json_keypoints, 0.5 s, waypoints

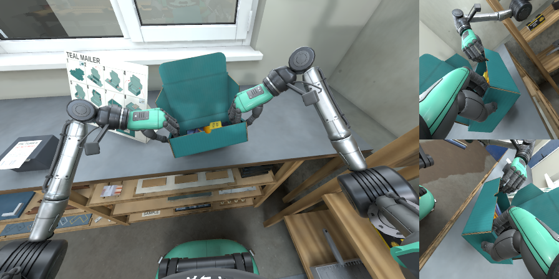R 482 -135 931, 7 2 -100, -8 100 2, 4, tips 15 34 124, 20 53 126, 3 55 125, -12 57 120, -27 55 109. L 455 93 909, 12 -40 -91, -12 90 -42, 5, tips 15 -34 124, 21 -54 123, 4 -53 126, -12 -54 121, -27 -55 109. Base. Head -4 40. Camera 155 -5 1256, 64 -5 -77, -6 -100 1
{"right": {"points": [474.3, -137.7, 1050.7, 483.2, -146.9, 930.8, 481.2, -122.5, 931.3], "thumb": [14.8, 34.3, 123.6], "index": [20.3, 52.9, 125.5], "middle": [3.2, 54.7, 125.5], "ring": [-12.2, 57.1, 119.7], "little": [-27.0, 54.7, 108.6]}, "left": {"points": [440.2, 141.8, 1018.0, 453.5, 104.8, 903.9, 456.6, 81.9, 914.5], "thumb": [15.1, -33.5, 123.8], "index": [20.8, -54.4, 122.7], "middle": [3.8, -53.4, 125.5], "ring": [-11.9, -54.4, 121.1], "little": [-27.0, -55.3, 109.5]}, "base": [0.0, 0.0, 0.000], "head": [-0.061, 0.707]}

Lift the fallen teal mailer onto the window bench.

{"right": {"points": [514.2, -138.3, 1053.8, 498.8, -141.6, 934.4, 498.0, -121.7, 935.6], "thumb": [19.4, 58.5, 114.3], "index": [19.8, 42.4, 121.3], "middle": [4.4, 47.3, 122.0], "ring": [-11.5, 54.2, 118.3], "little": [-26.9, 54.6, 108.6]}, "left": {"points": [482.7, 141.1, 1035.4, 473.3, 103.4, 921.4, 477.0, 84.9, 929.1], "thumb": [17.3, -55.8, 115.5], "index": [20.0, -49.8, 120.2], "middle": [4.1, -47.0, 122.5], "ring": [-10.9, -45.5, 116.2], "little": [-27.1, -55.3, 109.5]}, "base": [-0.4, 0.0, 0.000]}
